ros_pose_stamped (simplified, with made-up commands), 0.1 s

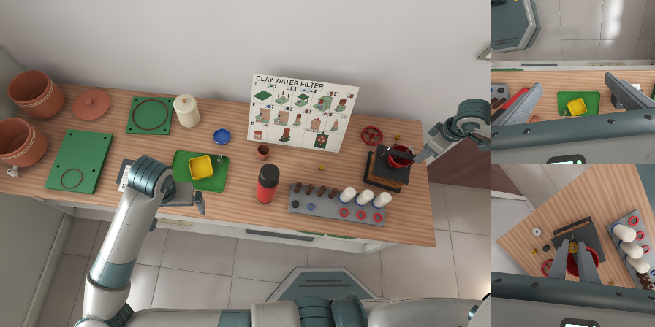R 571 -225 881, 0 0 -100, -64 77 0, 18. L 363 563 994, 0 0 -100, 0 100 0, 128. Base. Camera 140 375 1827, 40 0 -92, -1 -100 0
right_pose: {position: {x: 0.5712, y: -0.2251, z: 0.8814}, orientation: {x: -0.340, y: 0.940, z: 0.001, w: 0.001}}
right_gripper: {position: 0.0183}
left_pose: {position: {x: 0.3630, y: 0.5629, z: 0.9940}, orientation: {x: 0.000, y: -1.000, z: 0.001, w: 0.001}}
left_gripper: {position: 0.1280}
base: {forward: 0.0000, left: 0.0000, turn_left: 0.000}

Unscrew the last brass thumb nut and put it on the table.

right_pose: {position: {x: 0.5712, y: -0.2252, z: 0.8816}, orientation: {x: -0.428, y: 0.904, z: 0.001, w: 0.000}}
right_gripper: {position: 0.0000}
left_pose: {position: {x: 0.3629, y: 0.5626, z: 0.9942}, orientation: {x: 0.000, y: -1.000, z: 0.001, w: 0.001}}
base: {forward: 0.0000, left: 0.0001, turn_left: 0.000}
